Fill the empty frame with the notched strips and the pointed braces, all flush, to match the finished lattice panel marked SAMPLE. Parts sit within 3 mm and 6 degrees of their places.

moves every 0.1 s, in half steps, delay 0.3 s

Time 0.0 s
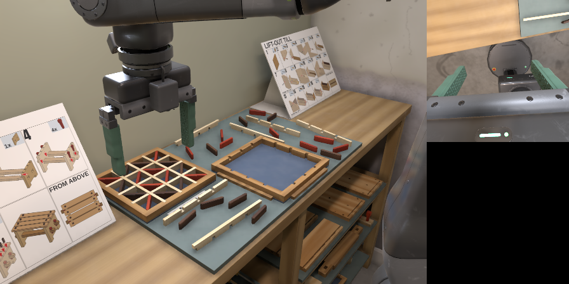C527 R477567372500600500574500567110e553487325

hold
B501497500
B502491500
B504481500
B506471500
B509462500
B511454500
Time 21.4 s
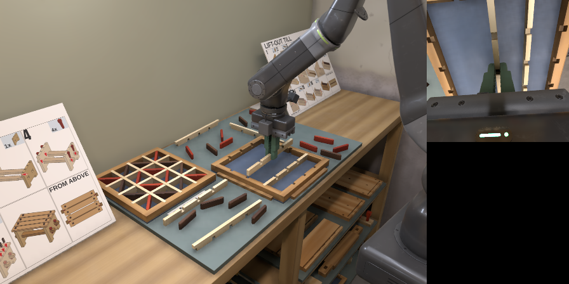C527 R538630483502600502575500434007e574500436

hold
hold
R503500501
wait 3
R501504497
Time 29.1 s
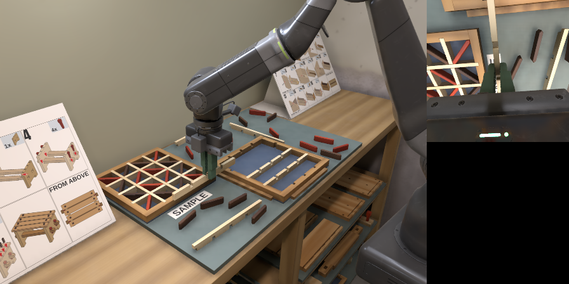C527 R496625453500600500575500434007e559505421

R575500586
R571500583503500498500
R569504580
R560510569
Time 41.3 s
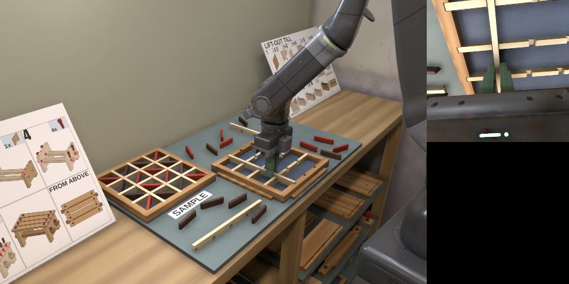C527 R536635467500600500567500574007e572500429

hold
R502500499
hold
hold
hold
R502498499
hold
hold
hold
R502500499500500500511
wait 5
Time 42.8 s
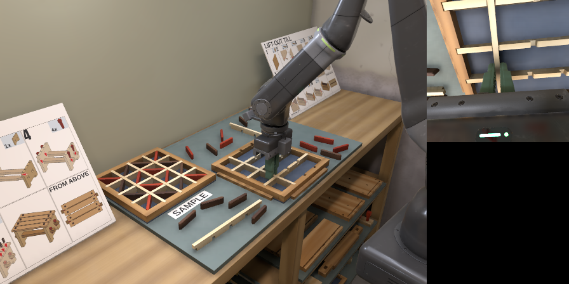C527 R536636466500600500567500575007e571500430

R502492499
R502472499
R499454498501498502500
R496454489501488502500
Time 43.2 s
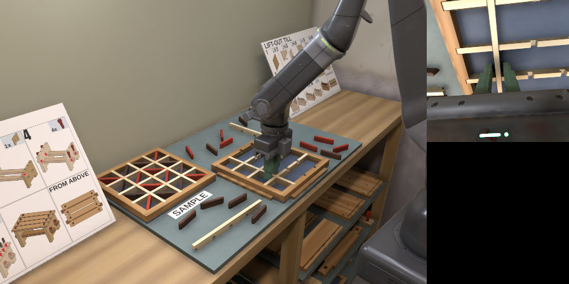C527 R536636466500600500567500575018e571500430

R492466479500478500500
R485478472500470500500
R482486466500464500500
R481492465500460500500
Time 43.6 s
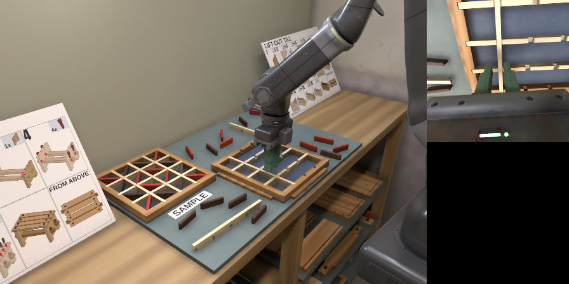C527 R535628465500600501562500578018e577497426

R483494464500460500500
R480496463498460501500
R480496463498462501500
R481498465500462500500
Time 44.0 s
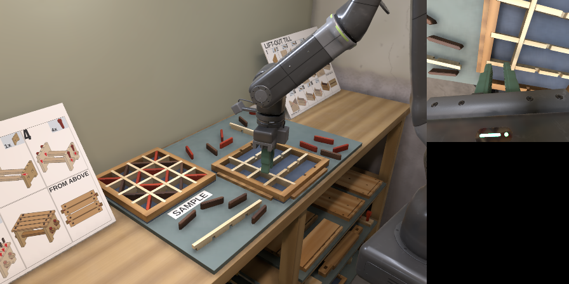C527 R531625458500600501539500592018e578495422

R483498464500460500500
R482500462500460500500
R480500463500462500500
R480498463500462500500
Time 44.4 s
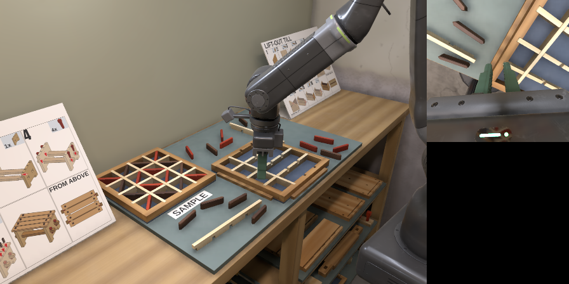C527 R527625450500600500510500599018e577495418

R481498465498460501500
R481500465498460501500
R481502465500462500500
R483504464500462500500
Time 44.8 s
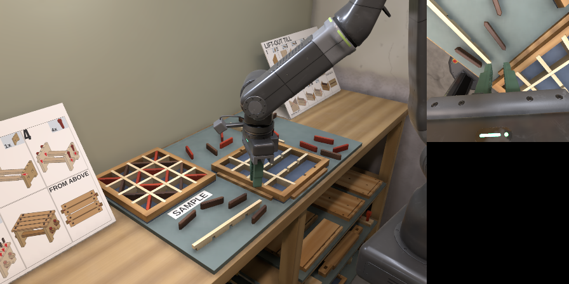C527 R522625442500600500481500598018e576495415

R483506464500460500500
R481508465500460500500
R483512468498462501500
R488516477498468501500
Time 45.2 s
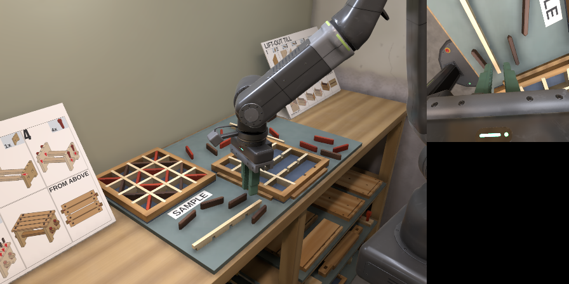C527 R518626434500600500453500588018e574496412

R495516487500476500500
R499510494500486500500
hold
hold
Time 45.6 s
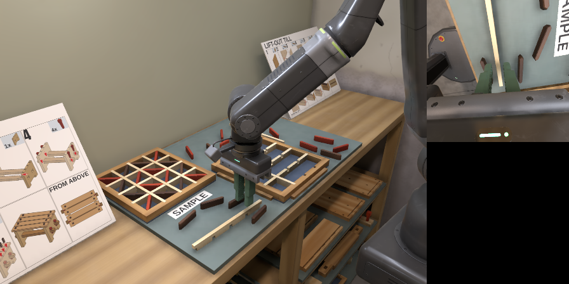C527 R514629428500600500432500573018e570498409

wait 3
R502500503
hold
hold
R502498499
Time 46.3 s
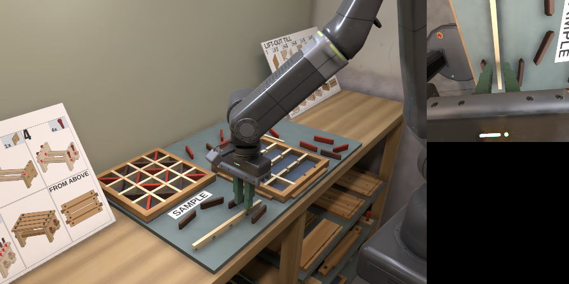C527 R514630428500600500429500570018e569498409

hold
R502502499
R498514497501502502500
R495526491
R495530491
R497526495
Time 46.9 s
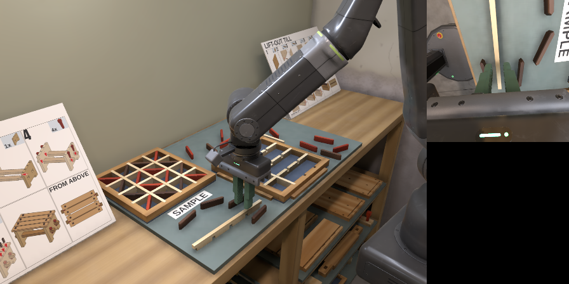C527 R514630428500600500429500570018e568499409

R498518497
R499512498
R502508499
hold
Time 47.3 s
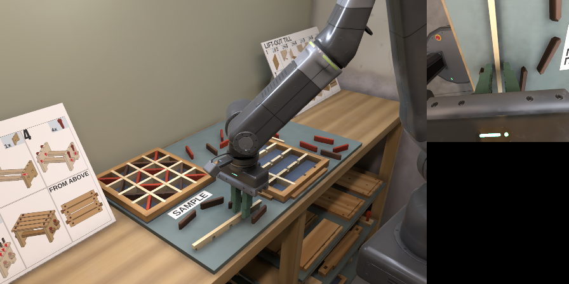C527 R513636426500600500430500571018e563501408

hold
R503498501500500500482
hold
hold
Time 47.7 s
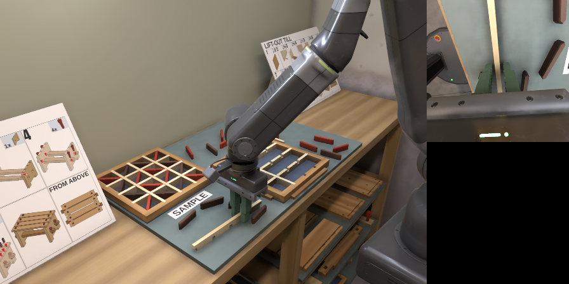C527 R512638426500600500430500571018e561502408

hold
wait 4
R500468500
R504438502500502500500
R516436519500510500500
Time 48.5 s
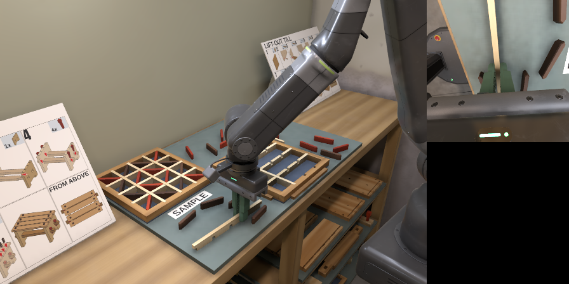C527 R513638426500600500430500571007e561502408

R526456536500520500500
R534474549500530500500
R540486555500536500500
R542494559500538500500
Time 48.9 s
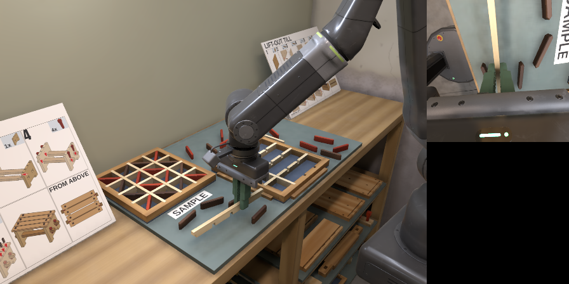C527 R514628427500600500432499573007e569498408

R542498559500540500500
R542498559500540500500
R542498559500540500500
R541500557500538500500
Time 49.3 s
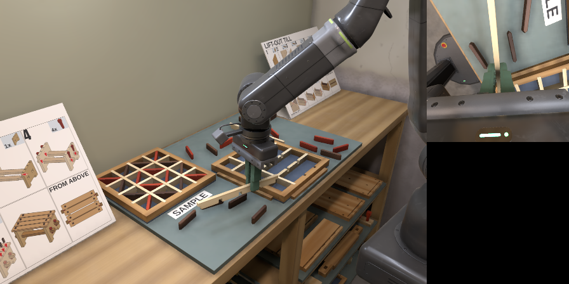C527 R521625439499600500452500588007e576495413

R541500557502538499500
R541500557502540499500
R541500557500540500500
R542500559500538500500
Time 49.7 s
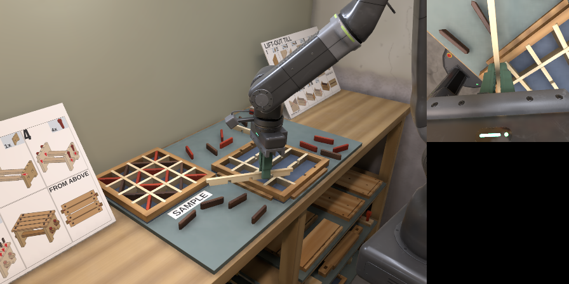C527 R530625451499600499480500598007e579495419

R540498560500538500500
R539500558500540500500
R541500557502540499500
R541502557502540499500
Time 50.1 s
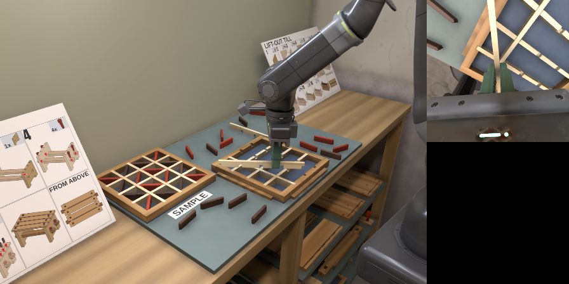C527 R538625464499600500509500600007e582494424

R540506555500538500500
R535514551500538500500
R531520544502538499500
R522522529502532499500
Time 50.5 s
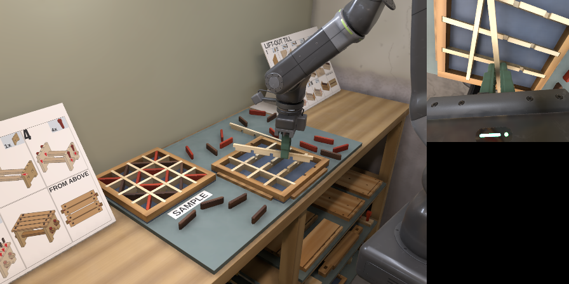C527 R547625477499600500539500592007e584495430

R511520514500524500500
R505512504500514500500
hold
hold
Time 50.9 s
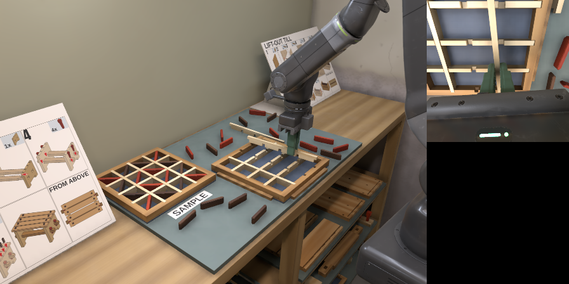C527 R553629486499600500562500579007e583497437

hold
hold
R501500497
R500500496
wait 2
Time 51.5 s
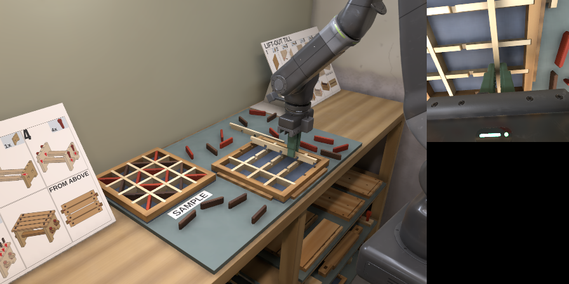C527 R554631487500600500567500575007e582498439

R500498500
hold
R502502499
R502512499
R502518499
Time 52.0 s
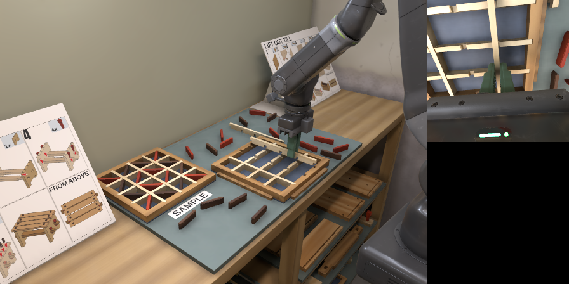C527 R553631487500600500567500575007e582498439

R502518499
R502512499
R503504501
R505502501
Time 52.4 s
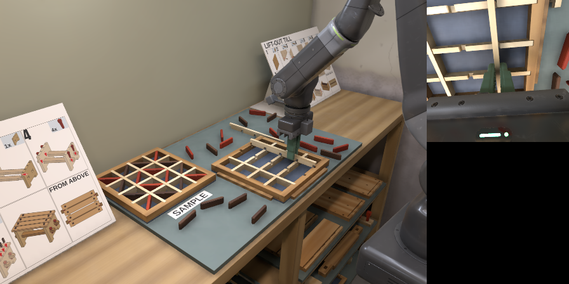C527 R554633487500600500567500575007e580499440

hold
R503500501
R502500499
R501506497
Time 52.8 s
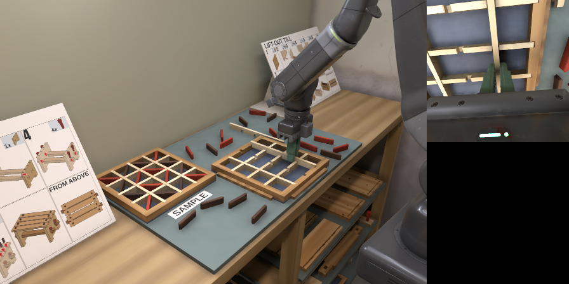C527 R554635487499600500567500575007e579500441

R501514497
R499512498
R499506498
hold
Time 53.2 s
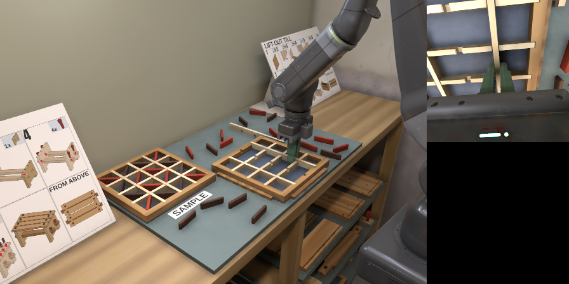C527 R554636487500600500567500575007e579500441

hold
R500500500
hold
hold
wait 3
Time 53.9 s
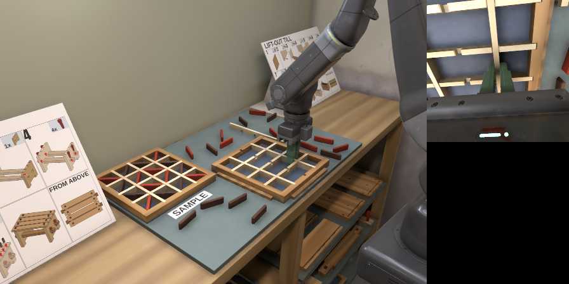C527 R554637487500600500567500575007e578501442

hold
hold
R502500499500500500511
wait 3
R502492499
R501468497
R499448503
R494448522
